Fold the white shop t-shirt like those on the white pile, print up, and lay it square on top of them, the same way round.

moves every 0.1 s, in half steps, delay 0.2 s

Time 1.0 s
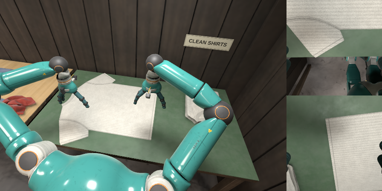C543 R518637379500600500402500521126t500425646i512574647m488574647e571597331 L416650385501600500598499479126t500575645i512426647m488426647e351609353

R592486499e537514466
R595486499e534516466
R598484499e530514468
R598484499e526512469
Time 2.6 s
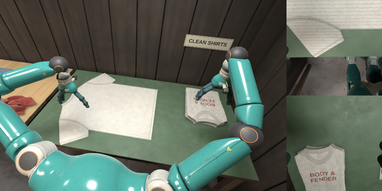C543 R596624378500600500402500521126t500425646i512574647m488574647e586600312 L416650385501600500598499479126t500575645i512426647m488426647e351609353

hold
hold
hold
R500500500
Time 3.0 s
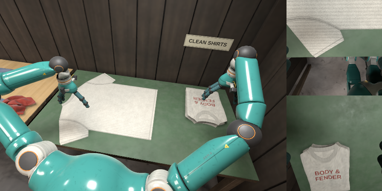C543 R600623378500600500402500521126t500425646i512574647m488574647e586600313 L416650385501600500598499479126t500575645i512426647m488426647e351609353

R497504500t500505500i500495500m500495500 L500502500t500495500i500505500m500505500
R483514499499500502500t500512500i500488500m500488500 L497508497t500488500i500512500m500512500
R469526500 L492516494t500488500i500512500m500512500
R459532499t500510499i500490499m500490499 L491520492t500490500i500511500m500511500
R454536498t500507500i500489500m500489500 L491524492500498500500t500493500i500511500m500511500
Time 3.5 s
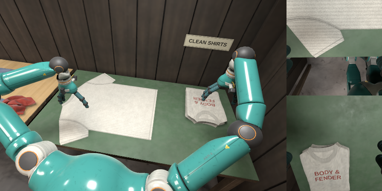C543 R599625378500600500402500521121t500430646i512568647m488568647e586600312 L416651385501600500598499479122t500570646i512431647m488431647e350609353

R449542496500498500500t500506500i500489500m500489500 L489526491t500494500i500511500m500511500
R444546498t500506500i500488500m500488500 L488528490t500495500i500511500m500511500
R439548498t500506500i500489500m500489500e509506486 L488530490t500494500i500511500m500511500
R433552499t500507500i500489500m500489500e505504491 L488532490500498500500t500493500i500511500m500511500
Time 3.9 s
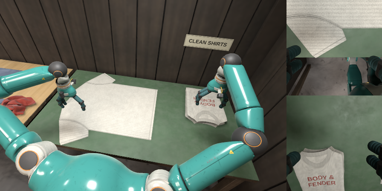C543 R587634378500600500402500521094t500442646i512553647m488553647e590604307 L413657383501600500598499480094t500558646i512447647m488447647e347613350

R432554497500498500500t500508500i500488500m500488500e507512498 L486536488t500492500i500511500m500511500
R429556498t500509500i500488500m500488500e508518506 L485538487t500491500i500512500m500512500
R426558498500498503500t500509500i500488500m500488500e504512508 L485536487500498500500t500491500i500512500m500512500
R426562498500498503500t500509500i500495500m500495500 L485538487t500491500i500505500m500505500
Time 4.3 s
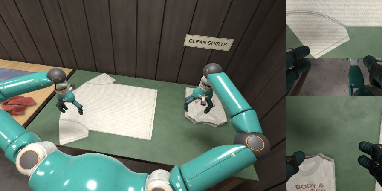C543 R575644377501600500402501520076t500449646i512542647m488542647e591605306 L411663381501600500598499481076t500551646i512458647m488458647e344615348

R424562497t500508500i500495500m500495500 L483538486500498500500t500492500i500505500m500505500
R423562498500498500500t500511500 L482538487t500489500
R423560498t500503499i500496499m500496499 L483538489500498500500t500499499
R423560498499498502500t500514497i500487497m500487497 L485538487t500491498i500510498m500510498
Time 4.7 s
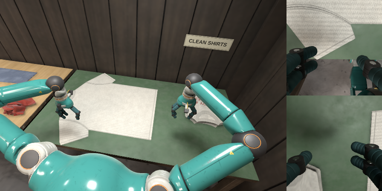C543 R556659376500600500402500519054t500460646i512532647m488532647e591607311 L407672377501600500598499482055t500540646i512468647m488468647e340620343

R426560498t500502500i500499500m500499500e482496537 L485538487t500496500i500501500m500501500
R429558498502498501500t500513498i500493499m500493499e478494539 L485536487500498500500t500490499i500506499m500506499
R432554497502498501500t500499501i500506501m500506501e476498540 L485536487t500498501i500496501m500496501
R434552497e474502543 L486534488500498500500i500497500m500497500
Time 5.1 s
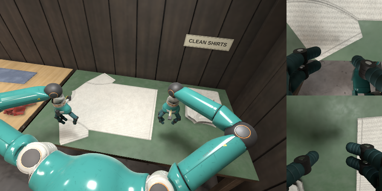C543 R540673376500600499402501518038t500470645i512525646m488525646e587606319 L403680374501600500599499483042t500532645i512473646m488473646e337623338

R439550498e473504545 L488530490
R443546499500498500500e471504544 L489528491t500501500
R449542499e471506541 L489526491
R454538498e475508536 L489524491500498500500
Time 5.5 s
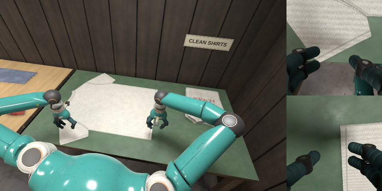C543 R525684375500600499401500517042t500470645i512529646m488529646e580607329 L401687372501600500599499484043t500531646i512471647m488471647e335625335

R460532498e476506532 L490520494e495516490
R467526499500498503500e475504526 L492518494e494528495
R480516499e488504514 Le497522500
R494504500500500500500
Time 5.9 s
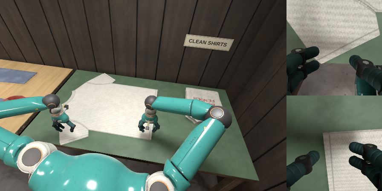C543 R517691375501600499401501516043t500469645i512529646m488529646e576608335 L399692370501600500599499485044t500531646i512470646m488470646e334627333

R500500500 L500500500499500502500
L500500500
hold
R500502500 L500502500
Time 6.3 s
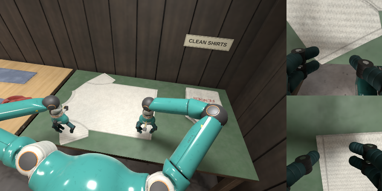C543 R514693375500600499401500515043t500469645i512529646m488529646e574608337 L398693370500600500599500485044t500531646i512470646m488470646e334629333

R500508500 L500508500e499510502
R500516500 L500518500e497518503
R499524502 L497524500502498501500e499516502
R499528502 L497528500e497516503
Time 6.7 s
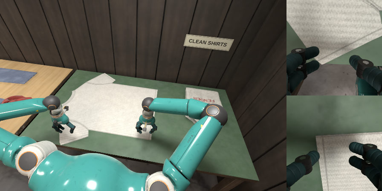C543 R514694375500600499401500515043t500469645i512529646m488529646e574609338 L398694370500600499599500485044t500531646i512470646m488470646e334630333

R500532500 L498532499
R499530502503498500500 L500530500
R498528499 L498528499
R497520500 L500520500
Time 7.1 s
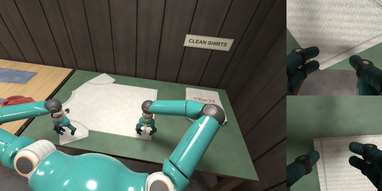C543 R514700375500600499401500515043t500469645i512529646m488529646e573611340 L398700370500600500599500485044t500531646i512470646m488470646e334633334

R499510502 L500512500
hold
hold
hold
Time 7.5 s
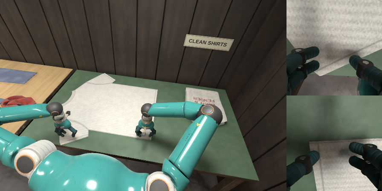C543 R514704375500600500401500514043t500469645i512529646m488529646e573613341 L398705370500600500599500485044t500531646i512470646m488470646e334632334

R500502500
R500504500 L500502500
R500506500 L500506500
R500506500 L500506500
R500506500 L500504500
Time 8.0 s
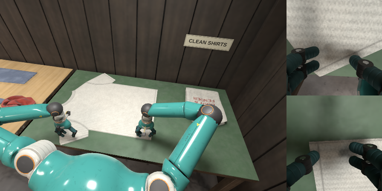C543 R514705375500600500401500515043t500469645i512529646m488529646e573614342 L398705370500600500599500485044t500531646i512470646m488470646e334632334

R500506500 L500504500
R500506500 L500506500
R500506500 L500506500
R500506500 L500504500
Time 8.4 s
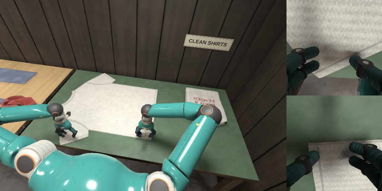C543 R514707375500600500401500515043t500469645i512529646m488529646e573614342 L398706370500600500599500485044t500531646i512470646m488470646e334631335

R500506500 L500504500
R500506500 L500504500
R500506500 L500506500
R500504500
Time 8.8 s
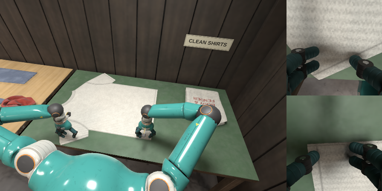C543 R514708375500600500401500515043t500469645i512529646m488529646e572615343 L398707370500600500599500485044t500531646i512470646m488470646e335630335

R500502500
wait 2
R500502500
R500504500 L500504500
R500506500 L500506500
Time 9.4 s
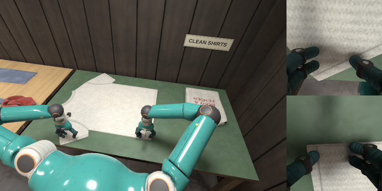C543 R514708375500600500401500515043t500469645i512529646m488529646e572616343 L398708370500600500599500485044t500531646i512470646m488470646e335630336

R500506500
R500506500 L499504502
Rm500501501 L499506502
L500506500
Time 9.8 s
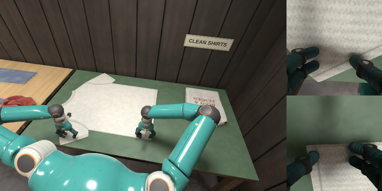C543 R514709375500600500401500515043t500469645i512529646m488529646e572616343 L398708370500600500599500485044t500531646i512470646m488470646e335630336

L502504501
L502504501
Rt500500501i500501501 L500506500
Rm500502501 L500506500
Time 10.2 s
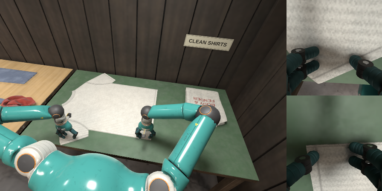C543 R513709375500600501401500515043t500469645i512529646m488529646e572616343 L398710370500600500599500485044t500531646i512470646m488470646e335629337

hold
hold
Rm500502501
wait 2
R500506500
Ri500500499m500503501
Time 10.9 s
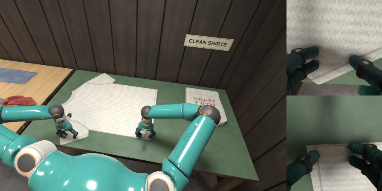C543 R514709375500600501401500515043t500469646i512529646m488529647e572616343 L398710370500600500599500485043t500530645i512470646m488470646e335629337

hold
R501504498 Lt500501501i500501501m500501501
hold
Rt500499500i500500501
R500506500m500503500
R499506502t500506500i500496501m500495500 Lt500495500i500506500m500506500
R497504500i500495500 L500504500
R494506500i500494500m500495500 Lt500494500i500506500m500506500
R494506500t500506500i500494500m500495500 Lt500494500i500506500m500506500
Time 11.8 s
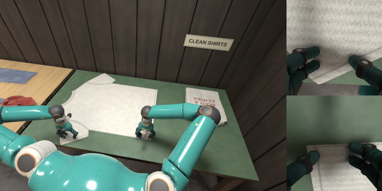C543 R513709375500600501401500515037t500473646i512527647m488527647e572616343 L398710370500600500599500485037t500528646i512474647m488474647e335629337

R494506500t500506500i500494500m500495500 Lt500494500i500506500m500506500
R494506500i500494500m500495500 Lt500494500i500506500m500506500
R494506500t500505500i500494500m500495500 Lt500494500i500506500m500506500
R494506500t500505500i500494500m500495500 L498506499t500495500i500506500m500506500
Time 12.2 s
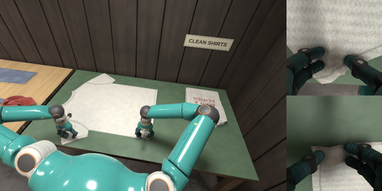C543 R512709375500600501401500515027t500478646i512522647m488523647e571616344 L398710370500600500599500485026t500522646i512479647m488479647e335628337

R494506500t500505500i500494500m500495500 Lt500495500i500506500m500506500
R494506500t500505500i500494500m500495500 L498504499t500495500i500506500m500506500
R494506500t500505500i500494499m500495500 Lt500495500i500506500m500506500
R494506500t500505500i500494499m500496500 Lt500495500i500506500m500506500
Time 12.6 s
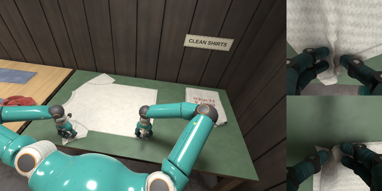C543 R511709375500600501401500515014t500484645i512515647m488516646e570616345 L398710370500600500599500485012t500516646i512486647m488486647e335629337

R494506500t500504500i500494499m500496500 Lt500495500i500506500m500506500
R494506500t500504500i500495500m500496500 L498506499t500495500i500506500m500506500
R494506500t500504500i500496500m500496500 Lt500495500i500506500m500506500
Rt500504500i500495500m500496500 Lt500499500i500506500m500506500
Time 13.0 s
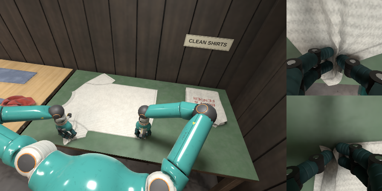C543 R510709376500600501401500515004t500490645i512509646m488512646e569616346 L398710370500600500599500485002t500511646i512492647m488492647e335629337

Rt500504500i500495500m500496500 L498506499i500507499m500507499
Rt500499500i500494499m500495500 L498506499t500486494i500511495m500511495
Ri500493499m500495500 L500504500t500474486i500519489m500519489
Ri500493499m500494500 L500504500500500500500t500465478i500526484m500526484
Rm500494500
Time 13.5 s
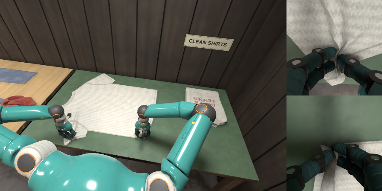C543 R509709376500600501401500514001t500490646i512506647m488508647e569616346 L398710370500600500599500485000t500512646i512495647m488495648e335629337

Ri500498499m500493499 L498504499
R504506498t500506498i500494497m500494498
Rt500519491i500484492m500486492
Rt500529483i500476486m500478487
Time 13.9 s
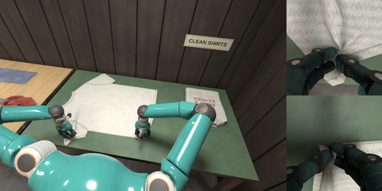C543 R509709376500600501401500514000t500488646i512505648m488505648e569616346 L398710370500600501599500485000t500511646i512495647m488495647e335629336

Rt500532480i500474484m500475485
hold
Rt500530481
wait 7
R500500500 L500498500
R500494500 L500490500
R502486501 L500482500
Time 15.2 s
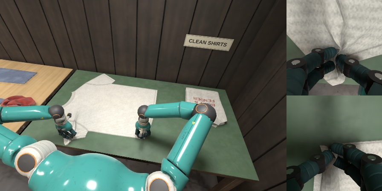C543 R509709376500600501401500515000t500490645i512503647m488504646e569616346 L398710370500600501599500485000t500511646i512495647m488495647e335629336

R500480500 L500476500
R500478500 L500472500
R502478501 L500470503499500502500
R500478503 L500472503
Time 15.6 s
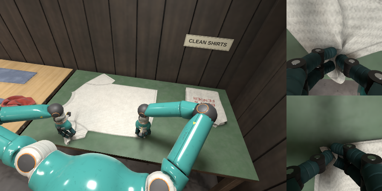C543 R509706376500600500401500515000t500490645i512503647m488504646e570614344 L398705370500600500599500485000t500511646i512495647m488495647e334630335

R500480503499502502500 L502476501
R502482501 L500480500
R500486500498500499500 L500482500
R499492502 L500490500e501494498
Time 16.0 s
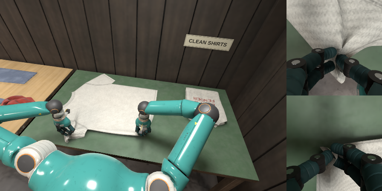C543 R509701376499600500401499515000t500490645i512503647m488504646e571613343 L398700370499600500599501485000t500511646i512495647m488495647e334630334

Le500494500
hold
hold
hold
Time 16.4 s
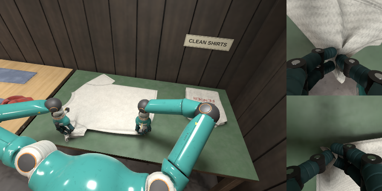C543 R509699376500600499401500515000t500490645i512503647m488504646e570612343 L398698370499600500599501485000t500511646i512495647m488495647e334630334

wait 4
B497500500
B486498500
B471495500
B457493500
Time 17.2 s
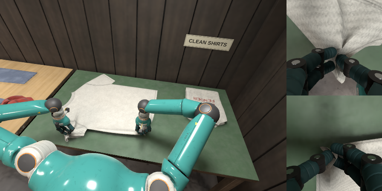C543 R509700375500600499401500515000t500490645i512503647m488504646e570612341 L398698369499600500599501485000t500511646i512495647m488495647e334630332

B449493501
B447493501
L499500502 B451493500
B461494500
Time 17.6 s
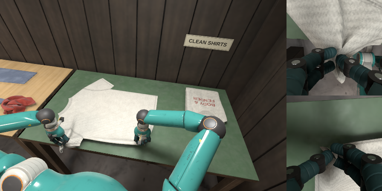C543 R507699353500600499401500515000t500490645i512503647m488504646e568612320 L396698347499600500599501486000t500511646i512495647m488495647e332630311

B475496500
hold
hold
hold
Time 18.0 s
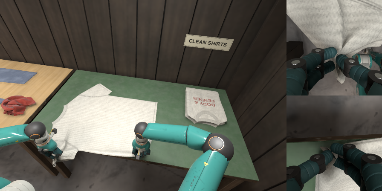C543 R506699340500600500401500515000t500490645i512503647m488504646e568612308 L396697334499600501599501486000t500511646i512495647m488495647e332630299

hold
hold
hold
hold
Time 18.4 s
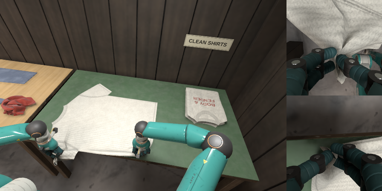C543 R507699342500600499401500515000t500490645i512503647m488504646e568612309 L396698336499600500599501486000t500511646i512495647m488495647e332630300

hold
hold
hold
hold
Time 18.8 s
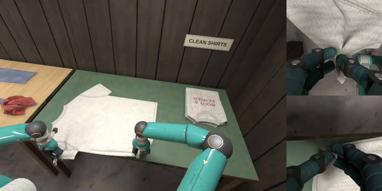C543 R507700342500600499401500515000t500490645i512503647m488504646e568612309 L396698336499600500599501486000t500511646i512495647m488495647e332630299

hold
R500496503497500500500 L502490507497500500500
R502492507492500501500 L503480515494500500500
R502490510489500501500 L505474522494500500500
R504490511487500502500 L505472525492500501500
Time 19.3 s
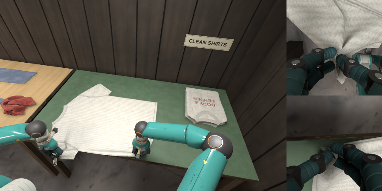C543 R507699342500600498401500515000t500490645i512503647m488504646e567613309 L396696337499600499599501485000t500511646i512495647m488495647e333628301

R504488511487500502500 L505470525492500501500
R504488514486500501500 L505470528492500501500
R503490515485500503500 L507470532489500501500e519478534
R503490518485500503500 L509470536489500501500
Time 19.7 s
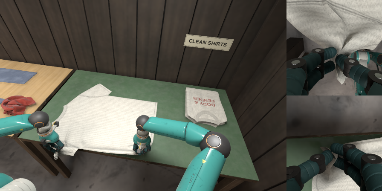C543 R507697344499599489401500515000t500490645i512503647m488504646e567614310 L397691341499600494599500486000t500511646i512495647m488495647e335623305

R505492519483500501500 L509470539486500501500
R505492519482498503500 L509470542486500501500
R505494519481498505500 L508474543487500502500
R505496522482500503500 L508476543487500502500
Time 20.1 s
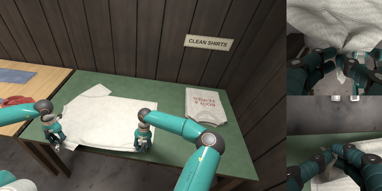C543 R508694348497597475401501514000t500490645i512503647m488504646e563617314 L398684350498599484599500486000t500511646i512495647m488495647e342617315

R505496525482500503500 L508476543486500501500
R505498525482500503500 L508478546486500501500
R505498525482500503500 L508480546486500501500e545482540
R507500526482500503500 L508482546486500501500e547484540
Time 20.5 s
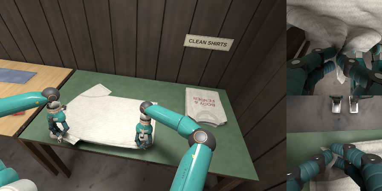C543 R509693353494592462401500514000t500490645i512503647m488504646e558622319 L400678359496596473599500486000t500511646i512495647m488495647e350614324

R507498526483500501500 L509484545487500502500e550486540
R507500526483500501500 L508488543487500502500e552490538
R505500525484500500500 L508488541487500502500e550494537
R505502522486500501500 L509490539487500502500e548502536
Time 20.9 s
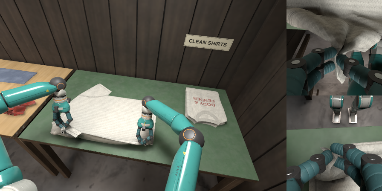C543 R510693357493587451401500514000t500490645i512503647m488504646e552627323 L401675368495593464599499486000t500511646i512495647m488495647e358611331

R505500522487500502500 L509492536490500502500e544506532
R504502517489500501500 L505494531492500501500e541504526
R502500510493500499500 L503496518494500500500e526502516
hold
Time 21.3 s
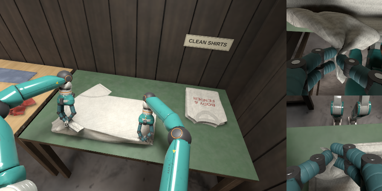C543 R511692363491580441401500514000t500490645i512503647m488504646e541635328 L403673377494589455599500486000t500511646i512495647m488495647e371611340

Ri500475485
hold
hold
hold
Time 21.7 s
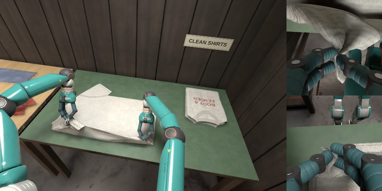C543 R511692363492579439401500514000t500490645i512503647m488504646e539636329 L403672379494588453599500486000t500511646i512495647m488495647e372612341

hold
hold
hold
hold
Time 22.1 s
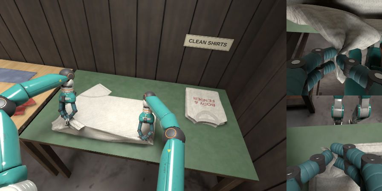C543 R511692363492579439401501514000t500490645i512503647m488504646e539636329 L403673379494588454599500486000t500511646i512495647m488495647e372612341

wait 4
R500500497 L500498497 B501500500
R501500496 B502501500
R500500494 L500500494 B503501500
R500500494 L499502492 B504502499
R501500490 L501500490 B505502499
